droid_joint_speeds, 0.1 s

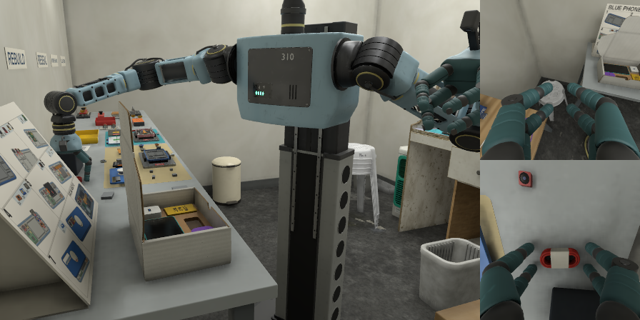R joints 62 78 -75 81 86 -77 32, 445 -510 838, 0 0 -100, 88 -48 0, 73, tips 19 -45 131, 19 44 131, -19 45 131, -19 -45 131. L joints -47 37 87 138 101 -78 74, 327 427 1096, 79 -22 -57, -27 -96 0, 20, tips 19 18 131, 19 -18 131, -19 -18 131, -19 18 131. Torso joints 675. Base. Camera 908 544 1166, -74 -62 -26, -65 76 0

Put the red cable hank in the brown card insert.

[0.00, 0.00, 0.00, 0.00, 0.00, 0.00, 0.00, 0.36, 0.000, 0.036, 0.000, 0.000, -0.032, 0.000, 0.000, -0.037, 0.000, 0.000, 0.035, 0.002, 0.00, 0.00, 0.00, 0.00, 0.00, 0.00, 0.00, 0.83, 0.000, 0.000, 0.000, 0.000, 0.000, 0.000, 0.000, 0.000, 0.000, 0.000, 0.000, 0.000, 0.000, 0.000, 0.000, 0.00]
